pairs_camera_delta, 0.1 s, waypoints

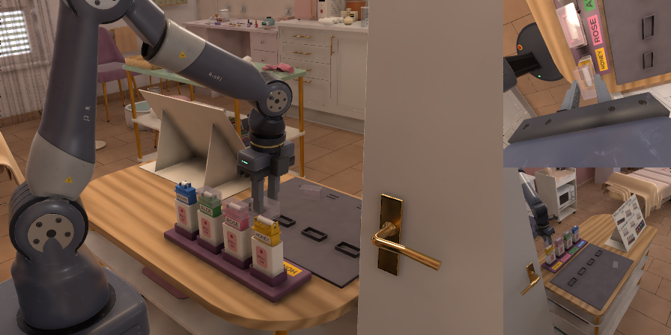R 27 69 1019, -1 90 44, 73 -30 62, 29. Base. Camera 647, -5 -92 -38

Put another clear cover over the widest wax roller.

position x=+0 y=+2 z=+1 rotation rx=-0.1 ry=+0.3 rz=+0.3 grip=-29 | base forward=+1 left=+0 turn_left=+0.0
